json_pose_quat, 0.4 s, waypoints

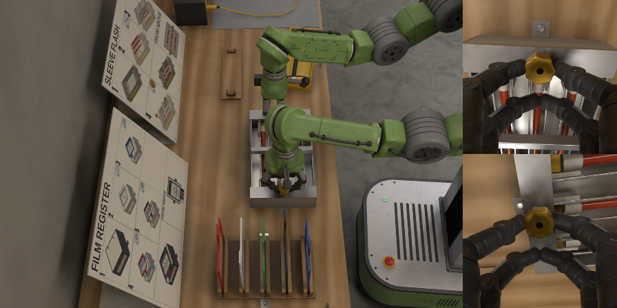R 572 -6 77, 0 0 -100, 1 100 0, 22, tips 18 -19 146, 18 19 147, -18 6 142, -18 -6 142. L 536 223 77, 0 0 -100, 99 10 0, 22, tips 18 19 147, 18 -19 147, -18 -6 142, -18 6 142. Base. Camera 540 963 1349, 9 -54 -84, -99 -9 -4
{"right": {"position": [0.572, -0.006, 0.077], "rotation": [0.001, -0.004, -1.000, -0.001], "gripper": 0.022, "thumb": [0.018, -0.019, 0.146], "index": [0.018, 0.019, 0.147], "middle": [-0.018, 0.006, 0.142], "ring": [-0.018, -0.006, 0.142]}, "left": {"position": [0.536, 0.223, 0.077], "rotation": [0.001, 0.670, 0.743, -0.002], "gripper": 0.022, "thumb": [0.018, 0.019, 0.147], "index": [0.018, -0.019, 0.147], "middle": [-0.018, -0.006, 0.142], "ring": [-0.018, 0.006, 0.142]}, "base": [0.000, 0.000, 0.000]}

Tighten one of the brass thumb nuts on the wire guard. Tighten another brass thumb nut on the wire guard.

{"right": {"position": [0.564, -0.020, 0.077], "rotation": [0.001, -0.453, -0.892, -0.002], "gripper": 0.007, "thumb": [0.018, -0.005, 0.141], "index": [0.017, -0.003, 0.138], "middle": [-0.018, -0.002, 0.139], "ring": [-0.018, 0.001, 0.139]}, "left": {"position": [0.520, 0.229, 0.077], "rotation": [0.001, 0.932, 0.363, -0.003], "gripper": 0.007, "thumb": [0.018, 0.003, 0.141], "index": [0.016, 0.003, 0.138], "middle": [-0.018, 0.000, 0.138], "ring": [-0.018, 0.000, 0.138]}}
